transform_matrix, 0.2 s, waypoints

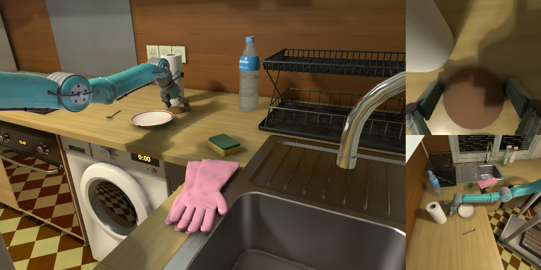R 1001 621 6, 36 32 -87, 66 -75 0, 96. Camera 773 -626 437, 23 88 -41, 96 -27 -4
matrix: 0.653 0.665 0.362 1.001 0.581 -0.747 0.322 0.621 0.485 0.000 -0.875 0.006; gripper: 0.096

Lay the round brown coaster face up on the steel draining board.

matrix: 0.652 0.666 0.363 1.001 0.584 -0.746 0.321 0.620 0.484 0.003 -0.875 0.005; gripper: 0.056
